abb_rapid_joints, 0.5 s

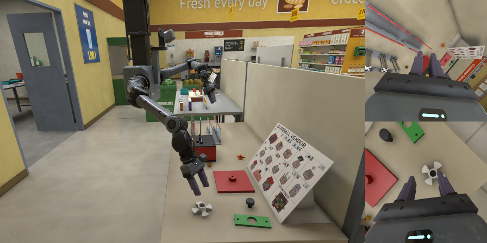R joints 92 69 -121 46 -41 16 -75, 525 -777 95, 41 -19 -89, -44 -90 -1, 55. L joints 112 39 -104 114 -52 0 28, 526 53 277, 37 -43 -82, 53 -63 57, 20. Torso joints 359. Base. Camera 603 -1494 631, -19 93 -32, 98 19 -3
T_ROB_R: MoveAbsJ [92.3,69.0,-121.2,45.8,-41.1,15.9,-74.8], vmax, fine, tool0;
T_ROB_R: g_MoveTo 55.1;
T_ROB_L: MoveAbsJ [111.6,38.9,-104.0,113.8,-51.8,-0.5,28.3], vmax, fine, tool0;
T_ROB_L: g_MoveTo 20.4;
Set_torso [358.7];
Set_base [0.0,0.0,0.0];

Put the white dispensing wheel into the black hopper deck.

T_ROB_R: MoveAbsJ [87.5,63.4,-121.3,34.6,-40.2,19.9,-70.6], vmax, fine, tool0;
Set_base [0.1,0.2,0.0];
